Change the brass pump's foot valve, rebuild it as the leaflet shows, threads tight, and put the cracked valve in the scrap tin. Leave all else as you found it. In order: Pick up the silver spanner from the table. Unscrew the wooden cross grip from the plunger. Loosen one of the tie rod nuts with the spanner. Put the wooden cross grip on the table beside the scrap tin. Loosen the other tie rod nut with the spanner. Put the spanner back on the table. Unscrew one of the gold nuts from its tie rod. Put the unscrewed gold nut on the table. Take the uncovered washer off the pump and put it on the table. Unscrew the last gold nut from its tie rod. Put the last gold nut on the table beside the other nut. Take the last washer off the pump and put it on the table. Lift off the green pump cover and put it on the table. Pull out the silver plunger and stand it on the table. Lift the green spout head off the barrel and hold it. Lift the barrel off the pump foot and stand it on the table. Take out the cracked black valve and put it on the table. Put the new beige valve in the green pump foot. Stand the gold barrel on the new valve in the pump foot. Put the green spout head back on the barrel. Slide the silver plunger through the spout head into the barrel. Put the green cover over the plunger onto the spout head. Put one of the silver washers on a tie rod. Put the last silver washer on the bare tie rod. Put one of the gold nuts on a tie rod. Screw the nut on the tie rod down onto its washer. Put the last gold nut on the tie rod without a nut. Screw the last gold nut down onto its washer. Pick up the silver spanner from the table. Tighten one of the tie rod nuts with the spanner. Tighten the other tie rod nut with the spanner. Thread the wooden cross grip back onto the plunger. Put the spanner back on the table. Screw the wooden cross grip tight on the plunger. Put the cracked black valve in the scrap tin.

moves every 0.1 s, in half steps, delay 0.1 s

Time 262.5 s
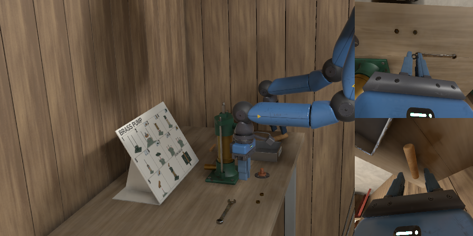C516 R609667744529594519444500583051e651586685 L548658604499600500450499414014e620592570

L506426579502498499500
L504426580
L504428580
L506428579502500499500
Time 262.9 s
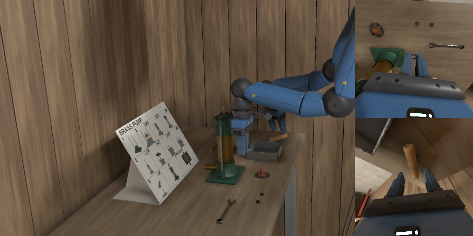C516 R609667744529594519444500583051e651586685 L549642621499600501450500413014e616590577

L506428579
L505430582502498499500
L504434585
L501438588
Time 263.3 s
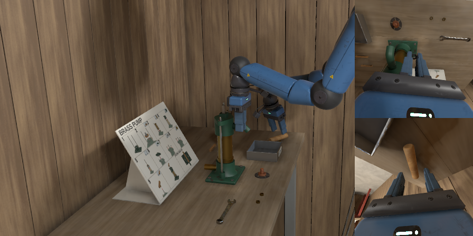C516 R609667744529594519444500583051e651586685 L550626639499600501451501413014e610585587

L493444591
L485452592
L473464584499500498500
L466476572497500499500
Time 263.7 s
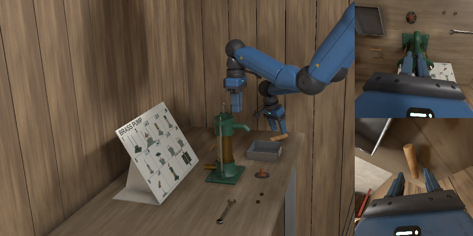C516 R609667744529594519444500583051e651586685 L549614659499600501451501413014e602575602

L466494550
L474510527
L487520510
L497520499
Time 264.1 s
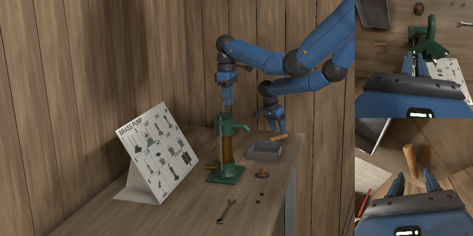C516 R609667745529594519444500583051e651586685 L542612671500600500451500413014e595564612

L501514497
hold
L500500500
hold
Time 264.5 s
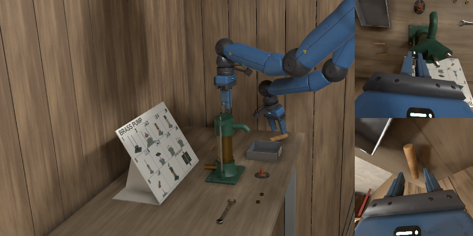C516 R610667744529594519444500583051e651586685 L542615671500600500451500413014e595565612

hold
hold
hold
L502504499
L502510499500498500500
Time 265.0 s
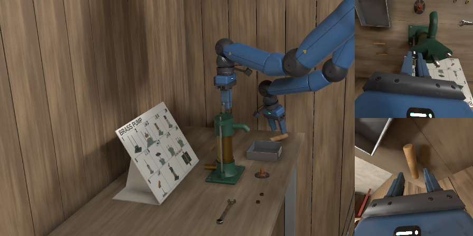C516 R609667744529594519444500583051e651586685 L542615671500600500451500413014e595565612

L500512500
L499510498
L499506498
hold
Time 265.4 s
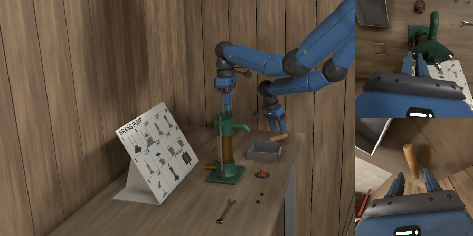C516 R609667744529594519444500583051e651586685 L542618671500600500452500412014e595565611

L500500500
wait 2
L500504500
L500508500
L502508499
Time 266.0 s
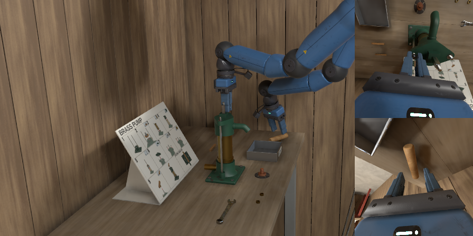C516 R609667744529594519444500583051e651586685 L541618671500600500452500412014e595565611

L502508499
L500510500
L500508500
L500504500
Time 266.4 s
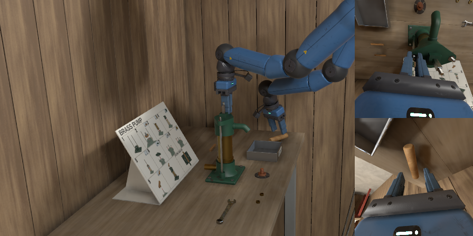C516 R609667744529594519444500583051e651586685 L542621671500600500452500412014e595565611

hold
hold
L500500500
L500500500500500500511
hold
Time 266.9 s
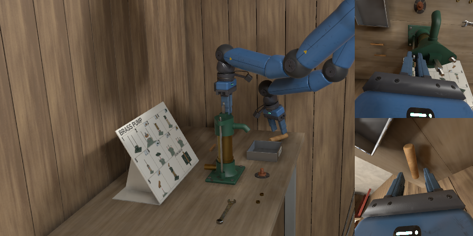C516 R610667744529594519444500583051e651586685 L542621671500600500452500412014e595565611

hold
hold
hold
hold
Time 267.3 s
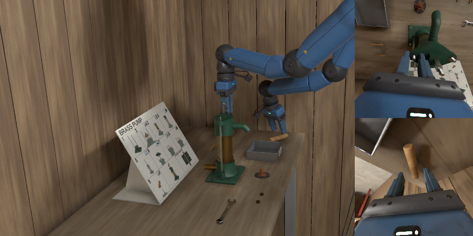C516 R609667744529594519444500583051e651586685 L542621671500600500452500412025e595565611

L500496500
L500486500
L502474499500500500505
L506468498
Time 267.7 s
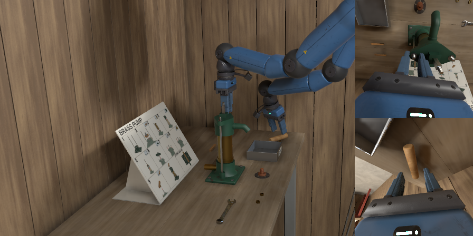C516 R609667744529594519444500583051e651586685 L542619671500600500452500412030e595565611

L513468495
L531476481500498500500
L551490465503494501500
L562512445504492500500
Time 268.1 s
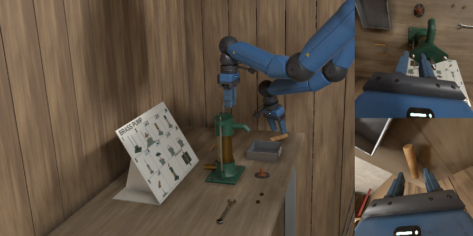C516 R609667744529594519444500583051e651586685 L546613668499600501453500412030e597568610

L564530429504490500500
L563540421504490499500
L558546419503488497500
L545556418500484496500
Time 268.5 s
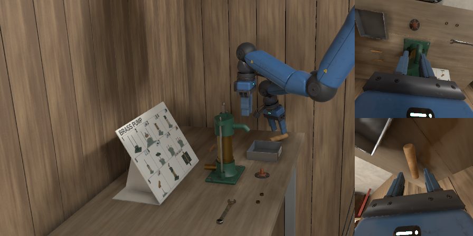C516 R610667744529594519444500583051e651586685 L560619653499600504460504409030e610582595

L533564420499482496500
L519574424497476497500
L508580428497472499500
L499584432497470499500
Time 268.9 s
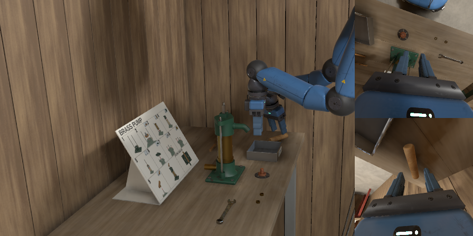C516 R609667744529594519444500583051e651586685 L566634636501600503475504403030e621590580

L495584433496468500500
L493584434496468501500
L494584436496470501500
L493584440498472501500
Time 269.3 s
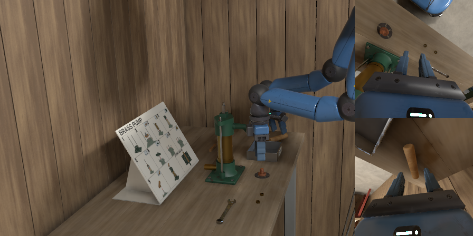C516 R609667744529594519444500583051e651586685 L565653621500600501499501400030e627593572

L494580448498476501500
L495566465498482501500
L498552479498490501500
L499538492
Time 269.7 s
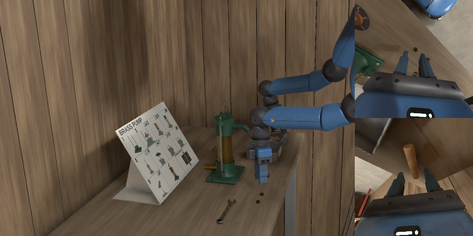C516 R609667744529594519444500583051e651586685 L564669612501600500515500401030e629593569

L499526498
L500512500
hold
hold
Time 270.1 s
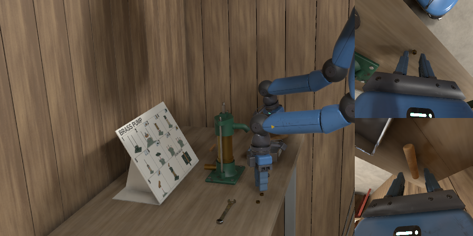C516 R609667744529594519444500583051e651586685 L564674611500600500516499401030e628593569

hold
hold
L500514500
L501528497503500501500
L501530497
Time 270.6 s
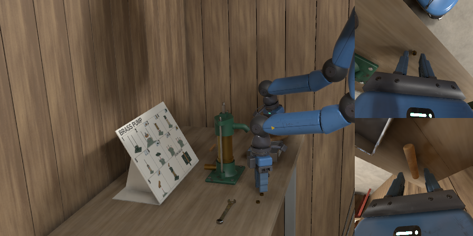C516 R609667744529594519444500583051e651586685 L564677611500600500516500401030e627593569

L502526499
L500514500
hold
hold
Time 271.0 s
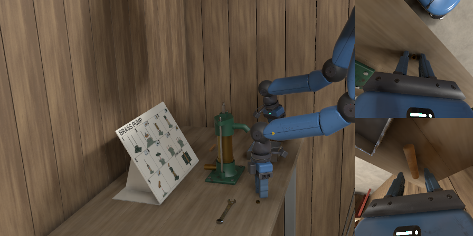C516 R609667744529594519444500583051e651586685 L564681611500600501516501401030e626593570

L502500499500500500470
hold
hold
L500498500
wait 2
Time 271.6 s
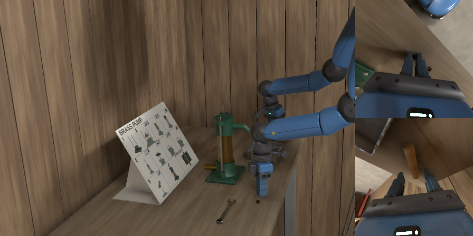C516 R609667744529594519444500583051e651586685 L564681611500600501516501401012e626593570

L500500500
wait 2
L500486500
L500472500
L499462503500496500500
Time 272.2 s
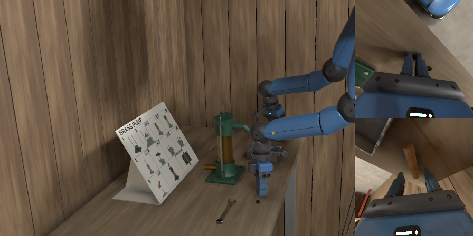C516 R609667744529594519444500583051e651586685 L564680611500600501516501401012e627593570

L494456507500488500500
L483442517500470500500
L472428528500452500500
L464418538500434500500
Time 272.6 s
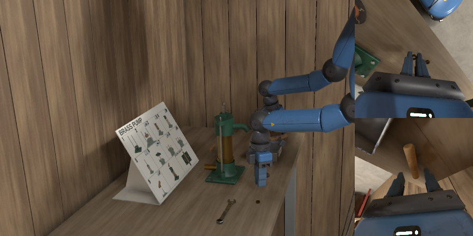C516 R610667744529594519444500583051e651586685 L562670612499600501527501404012e628593569

L461412542500424500500
L458410545501420502500
L458410545501418502500
L458410545503418501500
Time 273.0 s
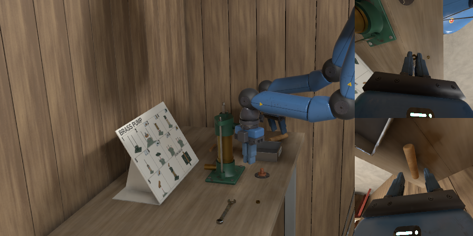C516 R609667744529594519444500583051e651586685 L554651621498600501573502432012e620591575

L458410545503418501500
L458410547503418501500
L456410547504418500500
L456412547504418500500
